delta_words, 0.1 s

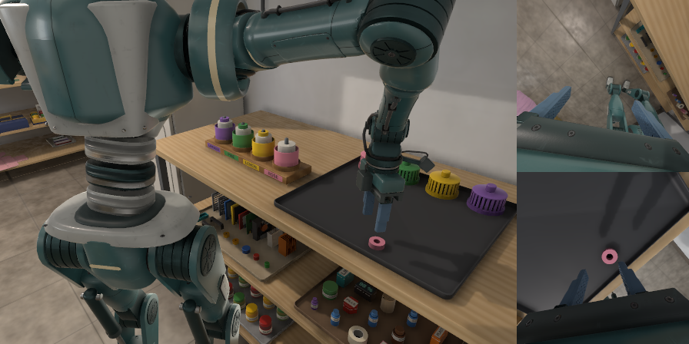R 243 434 625, 0 100 -1, 12 -1 -99, 55. L -510 244 976, 0 100 0, 99 0 -17, 110. Base. Camera 502, -1 45 89, 100 2 0

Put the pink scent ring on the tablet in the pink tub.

R right 8 down 10 near 16 tipaway 0 L right 0 B500500500
